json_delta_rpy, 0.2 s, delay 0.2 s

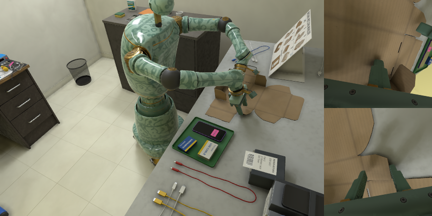R 670 -155 28, 27 19 -94, -9 -97 -22, 51. L 590 -23 16, -2 -63 -78, -9 -78 62, 0. Base. Camera 783 -1041 814, -42 62 -66, 87 48 -11

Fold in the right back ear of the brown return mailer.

{"right": {"position": {"x": 1.2, "y": 13.3, "z": 14.7}, "rotation": {"roll": 2.4, "pitch": 0.1, "yaw": 0.1}, "grip": 0.45}}
